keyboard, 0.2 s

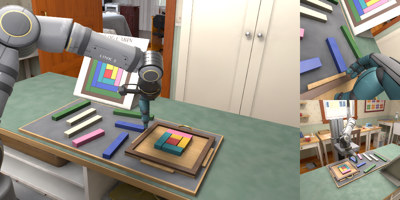R 0 390 735, 5 99 -14, -6 14 99, 44, tips 13 11 105, 18 68 105, 3 68 105. Base. Camera 466, 1 39 92, 100 -4 0

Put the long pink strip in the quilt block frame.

> a55 s5 i3 q13 j2 x1 index 0 -1 0
